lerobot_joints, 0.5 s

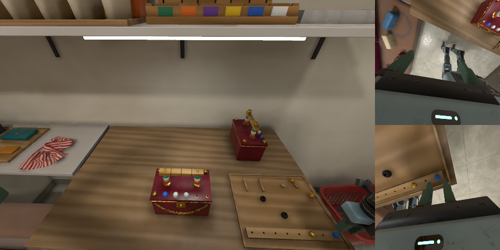R joints 78 100 -92 116 -100 60 -146, 267 -532 858, 0 0 -100, -27 -96 0, 25. L joints 133 69 -75 130 -56 112 -111, 289 301 1206, 0 0 -100, 0 -100 0, 110. Torso joints 473. Base. Head -7 37. Camera 154 -11 1407, 79 -10 -60, -12 -99 0
{"right_j1.pos": 77.9, "right_j2.pos": 100.5, "right_j3.pos": -92.4, "right_j4.pos": 116.0, "right_j5.pos": -99.9, "right_j6.pos": 59.6, "right_j7.pos": -146.2, "right_grip.pos": 23, "left_j1.pos": 132.9, "left_j2.pos": 69.1, "left_j3.pos": -75.0, "left_j4.pos": 130.1, "left_j5.pos": -56.1, "left_j6.pos": 112.0, "left_j7.pos": -111.0, "left_grip.pos": 100, "t1.pos": 473.1, "forward.pos": 0.0, "left.pos": 0.0, "turn_left.pos": 0.0, "pan.pos": -6.9, "tilt.pos": 37.2}

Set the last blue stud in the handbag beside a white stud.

{"right_j1.pos": 77.1, "right_j2.pos": 99.7, "right_j3.pos": -93.1, "right_j4.pos": 115.3, "right_j5.pos": -100.6, "right_j6.pos": 58.3, "right_j7.pos": -145.8, "right_grip.pos": 23, "left_j1.pos": 132.8, "left_j2.pos": 69.1, "left_j3.pos": -75.0, "left_j4.pos": 130.1, "left_j5.pos": -56.1, "left_j6.pos": 112.0, "left_j7.pos": -111.0, "left_grip.pos": 100, "t1.pos": 473.2, "forward.pos": 0.0, "left.pos": 0.0, "turn_left.pos": 0.0, "pan.pos": -7.0, "tilt.pos": 37.2}
